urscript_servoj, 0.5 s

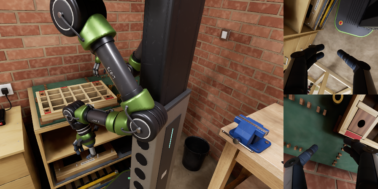R joints -3 19 90 -40 -101 -107, 586 -265 958, 0 1 -100, -14 99 1, 65, tips 0 -42 145, 12 40 147, -12 40 147. L joints 9 -48 128 0 -108 0, 134 229 835, 20 3 -98, -97 -15 -21, 32, tips 0 25 145, 12 -24 146, -12 -24 146. Torso joints 703. Base. Camera -417 563 1513, 51 -70 -49, -78 -62 7
servoj([-0.0459, 0.3371, 1.5759, -0.6976, -1.7693, -1.8605]) # right
rq_move(124) # right
set_thumb([0.000, -0.042, 0.145]) # right
set_index([0.012, 0.040, 0.147]) # right
set_middle([-0.012, 0.040, 0.147]) # right
servoj([0.1506, -0.8371, 2.2301, 0.0003, -1.8834, -0.0017]) # left
rq_move(190) # left
set_thumb([0.000, 0.025, 0.145]) # left
set_index([0.012, -0.024, 0.146]) # left
set_middle([-0.012, -0.024, 0.146]) # left
set_torso([0.703])
set_base([0.000, 0.000, 0.0000])

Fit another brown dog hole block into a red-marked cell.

servoj([0.2794, 0.4139, 1.4554, -0.7253, -1.8444, -1.7181]) # right
rq_move(123) # right
set_index([0.012, 0.041, 0.147]) # right
servoj([0.1493, -0.8369, 2.2300, 0.0006, -1.8836, -0.0002]) # left
set_base([0.000, 0.000, -0.0004])
